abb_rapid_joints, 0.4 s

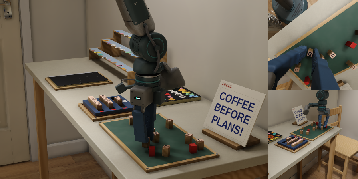R joints 16 52 103 1 25 53, 550 -145 28, 0 1 -100, 94 35 0, 21. Torso joints 266. Camera -233 -922 502, 66 69 -30, 73 -69 0
MoveAbsJ [15.7,52.0,103.4,0.9,24.5,52.8], vmax, fine, tool0;
g_MoveTo 20.8;
Set_torso [265.6];

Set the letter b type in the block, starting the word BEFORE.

MoveAbsJ [15.7,49.2,104.6,0.4,26.1,42.0], vmax, fine, tool0;
